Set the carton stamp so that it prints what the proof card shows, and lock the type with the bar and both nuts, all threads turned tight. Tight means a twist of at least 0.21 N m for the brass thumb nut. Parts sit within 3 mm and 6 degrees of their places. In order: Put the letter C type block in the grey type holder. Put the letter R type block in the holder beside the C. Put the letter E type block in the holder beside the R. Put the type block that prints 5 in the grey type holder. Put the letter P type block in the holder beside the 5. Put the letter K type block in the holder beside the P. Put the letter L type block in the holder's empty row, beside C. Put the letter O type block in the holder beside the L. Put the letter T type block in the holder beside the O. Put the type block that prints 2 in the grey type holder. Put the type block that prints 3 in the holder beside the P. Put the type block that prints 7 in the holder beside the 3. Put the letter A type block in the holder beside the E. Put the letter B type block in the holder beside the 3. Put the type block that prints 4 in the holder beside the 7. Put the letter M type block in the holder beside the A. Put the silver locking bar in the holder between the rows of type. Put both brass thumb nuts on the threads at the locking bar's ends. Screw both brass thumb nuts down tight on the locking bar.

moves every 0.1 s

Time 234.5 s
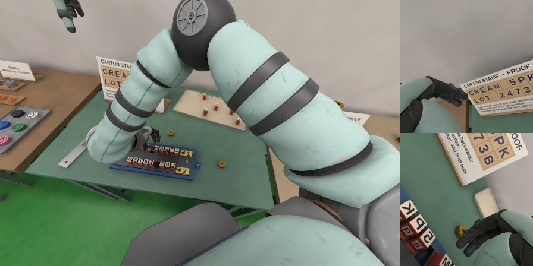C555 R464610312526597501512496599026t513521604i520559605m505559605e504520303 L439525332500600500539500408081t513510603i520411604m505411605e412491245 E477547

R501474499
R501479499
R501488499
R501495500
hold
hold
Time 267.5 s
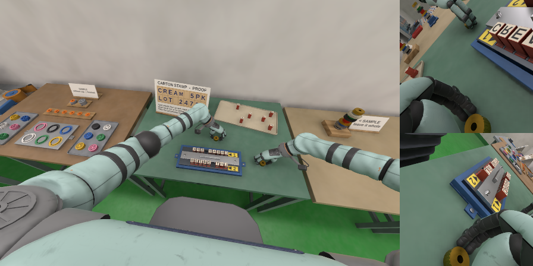C555 R577657316501600500401501514028t513519605i520560606m506561605e625573260 L524657353500600500401500513031t513483605i521440606m505439606e456595303 E508552

Rt500505500i500494500m500495500 Lt500494499i499508499m500506499
Rt500505500i500494500m500495500 Lt500493500i500507500m500506500
Rt500500499i500499500m500495500 Lt500498500i500501500m500505500
Rt500500499m500495500 Li500499499m500505500
Rt501508498i499495498m500499499 Lm500505500
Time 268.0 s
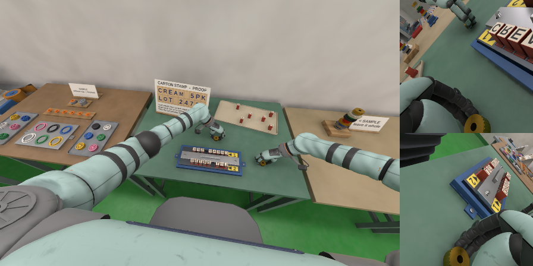C555 R577657316501600500401501514023t513520605i520556606m506554606e625573260 L524657353500600500401500513024t512482605i520445606m505446605e457595304 E508552

Rt501517496i499491498m500496498 Lt500495499i500502500m500501500
Rt501519496i499491498m500495498 Lt501487497i499506499m500503498
Rt502517496m499494498 Lt502479495i499509498m500506497
Ri498490497 Lt502476493i498511497m500509496
R499492499m499493497 L499494498
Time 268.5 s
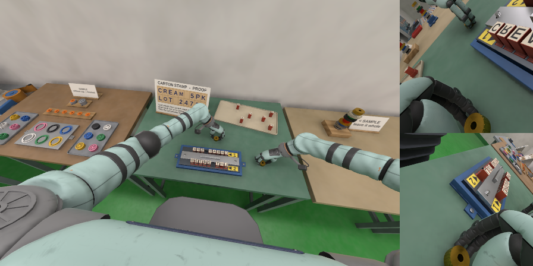C555 R577657316501600500401501514019t512523605i521556606m505555605e626573260 L524657353500600500401500513019t512479605i520446605m505448605e457595303 E508552

R499481499t503516495i498489497 L499483498i498512496
R498471499500493500500t503517495 L496470498500496500500t502485496i499510497m499506497
R496466499500482500500 L491460495500489500500t503485496
R491468499500472500500t503518494i498488496e494488518 L479463487500480500500t503483495i498510497m499507497
R482475500500463500500t503520493i498487496m500493497e486494528 L464475477500470500500t504480494i497511496m500507497
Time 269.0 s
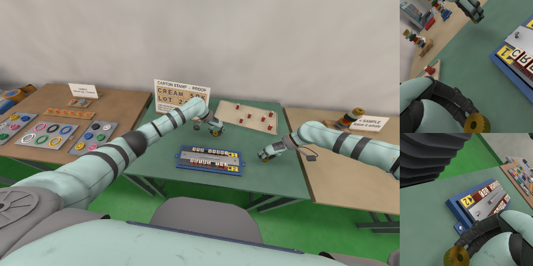C555 R575643315500600500401501489019t512523605i521556606m505554605e626566262 L519642350499600501400500496019t511479605i521446606m505449604e440597303 E508552

R477484500500459500500t503521493e479501534 L455486470500464499500t504478493i497513496m500508497
R475490500500458500500e474504536 L454492468499461499500
R476493500499458500500e471504535 L455495469499461499500
R477495499499458500500e469503534 L454496469500461500500e467521458
R477496499500458500500 L455499470500463500500
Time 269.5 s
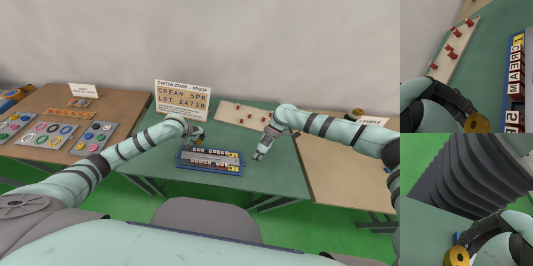C555 R564638316500600500437500422018t512524604i521555606m505554605e613567280 L496638333500600501427501432018t512478604i520445606m505449605e413607285 E508552

R476496500500459500500 L457502472500469500500
R475496500500459499500 L467508478500479501500
R474497500500459499500 L481517487499489501500
R473499499500460500500t504520493i497486495 L491517494
R473502500500463500500
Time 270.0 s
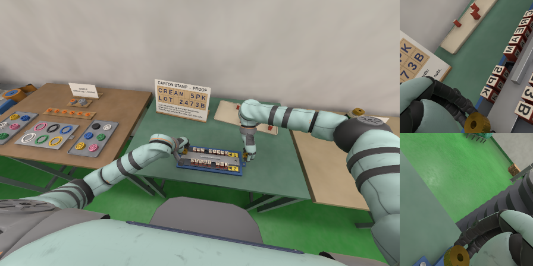C555 R550637316500600500511500401018t512524604i521555606m505554605e594568294 L482644324501600500454500411018t512478604i520445606m505449605e406613269 E508552

R478507500501472500500
R486515498501485500500
R494516498500495500500
hold
L501499499
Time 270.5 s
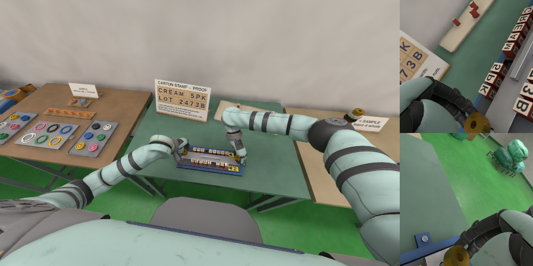C555 R543644316500600500538500407018t512524604i521555606m505554605e585573296 L482644324500600500453500411018t512478604i520445606m505449605e406613269 E508552

hold
R500499498
hold
hold
R502499498 L501498499
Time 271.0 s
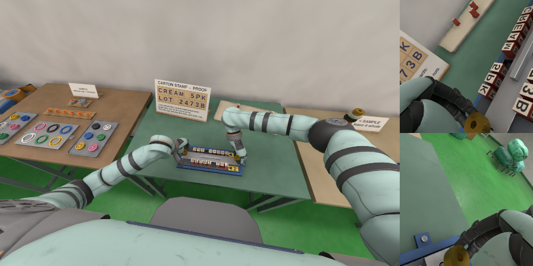C555 R543644316500600500537500407018t512524604i521555606m505554605e585573296 L482644324500600500453500412018t512478604i520445606m505449605e406613269 E508552

hold
hold
R500499499 Lt504480494i498514495m500507497
hold
R500500499t504522492i497485495m500492497 L500500499t504478493i498515494m500508496
R498505498500499497500 L500504501t504477492
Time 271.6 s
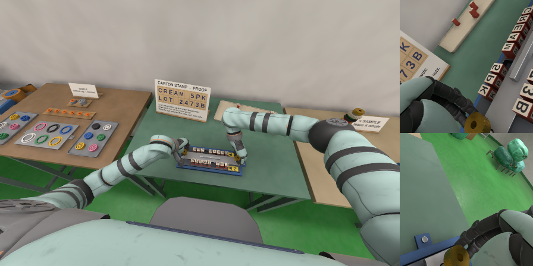C555 R544644316500600500537500407018t512524604i521555606m505554605e585573296 L482645324500600500453500412018t512478605i521446606m505449605e406613269 E508552

R497510497500499494500t504523492i497484495 L499509501
R497508498 L499508500
R499505499 L499505500
R500504498 L500503499
R501503498500502500500 L501503499501501500500
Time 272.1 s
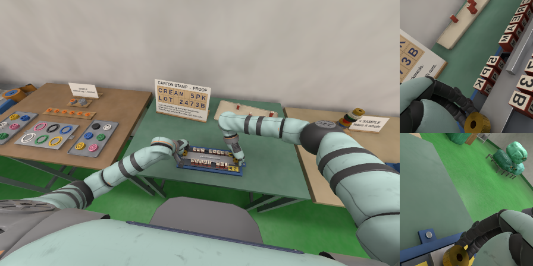C555 R543649315505600500538498408018t513523605i520555606m505553604e581576296 L481649325500600500453500412018t512478604i521446605m505449604e406613268 E508552

R501501498500509500500 L501502499500508500500
R501501499500518500500 L501501499500518500500
R500501499500530500500 L502499499500530500500
R501501499500540500500 L502499499500540501500
R501501499500545501500 L502499498500544501500
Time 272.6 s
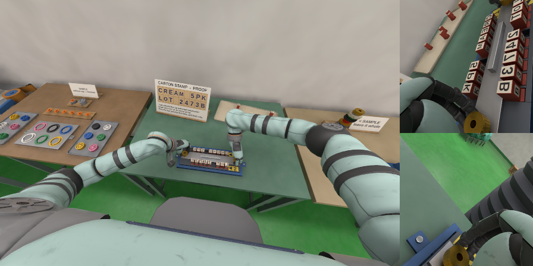C555 R543649316505600498496498400018t513523605i520555606m505553604e586576295 L482650325500600500421500439017t511478604i521446605m505450604e398603276 E508552

R501501499500546501500e527503487 L501499499500545500500
R502501499500546500500 L501499499499546500500t506477493i497515495e504475530
R502501499500546500500 L501499499500546500500
R502501499500547500500 L501499498500546500500
R501501499500547500500 L501499498500546500500
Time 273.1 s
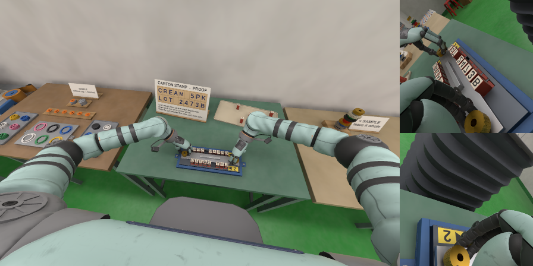C555 R543649316502600495421498439018t512523605i520555606m505553604e603577285 L482650325500600500402500520017t513477604i521445605m505450604e401590292 E508552

R502501498500546501500e531499474 L500499498500547500500t504478493i496517494
R502501498500545501500 L500499498500545500500
R501501498500539501500 L500499499500538500500
R501501498500530500500 L499499499500529501500
R500501498500517500500 L499499499500516501500
